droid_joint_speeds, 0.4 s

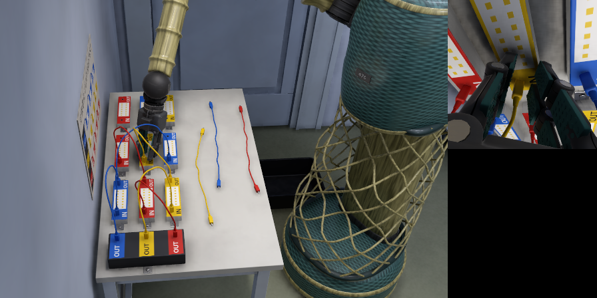R joints 118 42 29 100 -78 -29 14, 810 -313 49, 29 16 -94, -51 86 -1, 25. Torso joints 714. Camera 1385 810 1219, -46 -58 -68, -81 59 4

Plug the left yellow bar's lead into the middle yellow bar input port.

[0.06, 0.03, -0.02, 0.04, 0.01, -0.02, -0.01, 0.77, 0.000]
